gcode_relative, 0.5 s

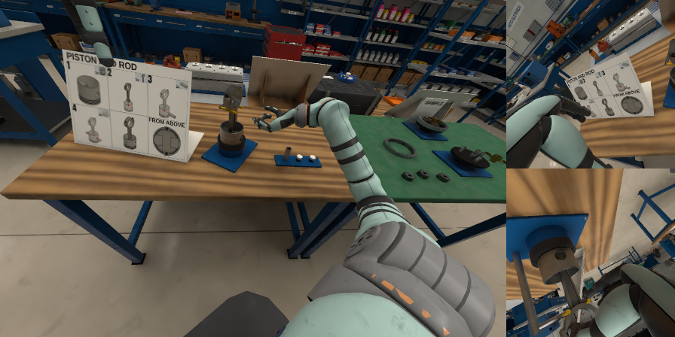R 523 -397 194, 100 7 -4, -8 88 -47, 26, tips 13 13 104, 13 66 105, 5 37 62. L 464 -58 398, 0 0 -100, -100 0 0, 81, tips 13 10 103, 18 -89 104, 3 -90 105. Base. Camera 159 -54 463, 50 -47 -72, -59 -80 11

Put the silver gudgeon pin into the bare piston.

T1 G91 G1 X-25.1 Y-28.4 Z-23.1 A9.8 B6.9 C-15.3 S20.0
T1 M100 (thumb) -0.1 3.3 -0.5
T1 M100 (index) 0.0 -4.3 -0.4
T2 G91 G1 X0.3 Y0.1 Z-0.1
